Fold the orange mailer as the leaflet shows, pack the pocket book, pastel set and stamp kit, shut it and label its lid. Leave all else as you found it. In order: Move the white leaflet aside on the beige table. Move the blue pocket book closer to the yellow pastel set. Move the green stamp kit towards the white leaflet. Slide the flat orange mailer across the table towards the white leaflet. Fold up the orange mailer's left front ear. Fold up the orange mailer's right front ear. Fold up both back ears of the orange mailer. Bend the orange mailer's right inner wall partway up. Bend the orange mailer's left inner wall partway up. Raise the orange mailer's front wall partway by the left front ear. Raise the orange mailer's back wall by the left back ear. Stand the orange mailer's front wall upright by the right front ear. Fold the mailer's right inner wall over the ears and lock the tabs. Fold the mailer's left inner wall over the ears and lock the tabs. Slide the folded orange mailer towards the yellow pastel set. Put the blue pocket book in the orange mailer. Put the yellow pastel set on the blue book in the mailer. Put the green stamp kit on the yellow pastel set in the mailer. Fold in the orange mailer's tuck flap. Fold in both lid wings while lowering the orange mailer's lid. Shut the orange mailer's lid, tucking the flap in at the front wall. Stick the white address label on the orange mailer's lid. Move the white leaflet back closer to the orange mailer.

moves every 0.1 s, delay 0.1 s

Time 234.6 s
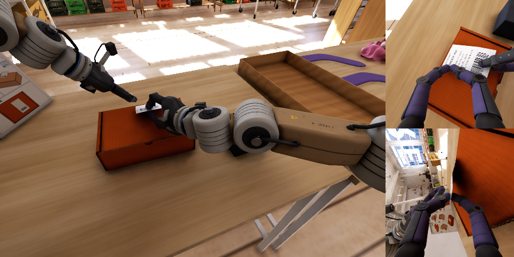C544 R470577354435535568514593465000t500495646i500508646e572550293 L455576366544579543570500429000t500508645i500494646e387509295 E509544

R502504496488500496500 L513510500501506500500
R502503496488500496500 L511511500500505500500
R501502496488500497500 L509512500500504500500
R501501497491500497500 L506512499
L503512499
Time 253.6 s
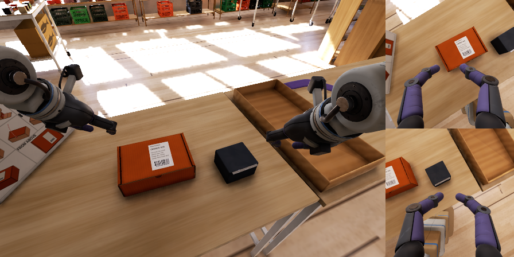C544 R550575321507587549599500485024t500479647i500520647e591491274 L443575332507587549599500485040t500529646i500472647e389496289 E509544

B498509501
B495520502
B493530503
L496499498 B491539504
B489547505
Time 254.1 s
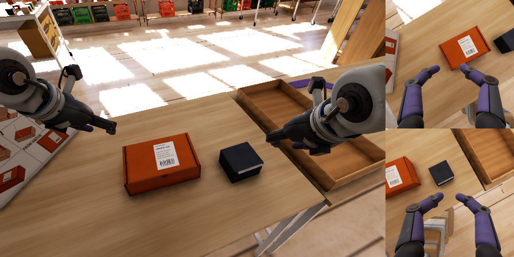C544 R550575321507587549599501485024t500479647i500520647e590491274 L443574332507587549599501485040t500529646i500472647e388496289 E509544

B488552505
B488555505
B487558506
B487557506
B487555506
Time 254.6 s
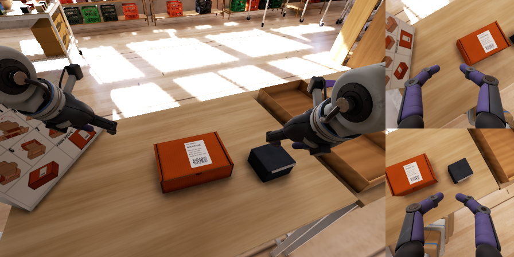C544 R550575321507587549599500485024t500479647i500520647e591491274 L444575332507587549599500485040t500529646i500472647e390496289 E509544

B488550505
B490543504
B492535503
B494524503
B497514502
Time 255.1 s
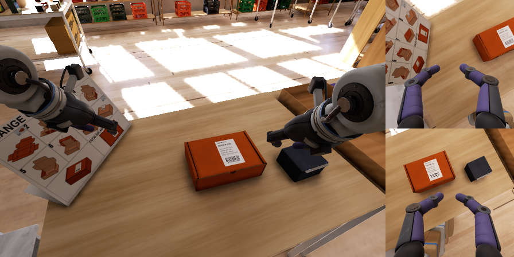C544 R551575321508587549599500485024t500479647i500520647e593491275 L444575332508587549599500485040t500529646i500472647e392496290 E509544

hold
R502499499
hold
hold
hold
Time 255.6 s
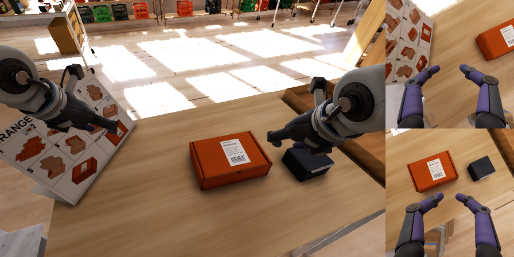C544 R551575321507587549599500485024t500479647i500520647e592491274 L444574332507587549599500485040t500529646i500472647e390496290 E509544

E506499
E529495
R502499499 E562490
E595484
E618481
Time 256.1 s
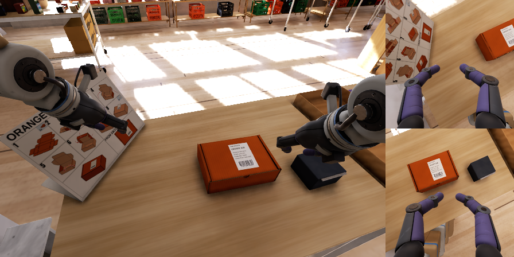C543 R558575315512587548597500476024t500479647i500520647e595492266 L453575337512587549597500476040t500529646i500472647e395497299 E514543

R500499498 E624480
E609483
E578488
hold
hold
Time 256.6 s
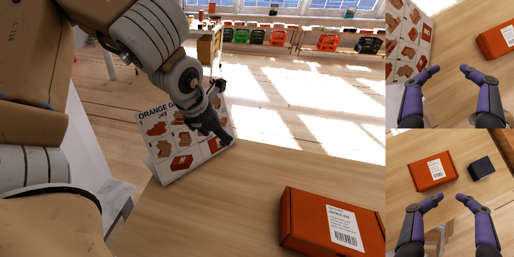C538 R594577269536587535569500428024t500479647i500520647e598493207 L516577343536587535569500428040t500529646i500472647e447498343 E546538

hold
hold
hold
hold
L499498500499498499500
L494497513493486496500
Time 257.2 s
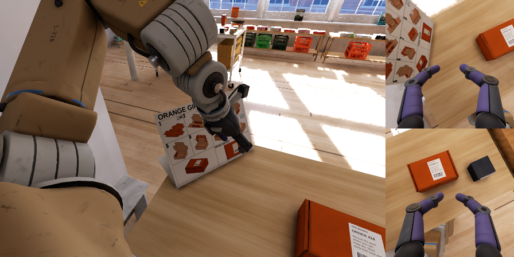C538 R596577263538587532564500423024t500479647i500520647e596493201 L523577342538587532564500423040t500529646i500472647e455498346 E550537

L488496527486474493500
L484496534483467492500
L485497536483465492500
L489498538484465493500
L493499541484464494500e494509504
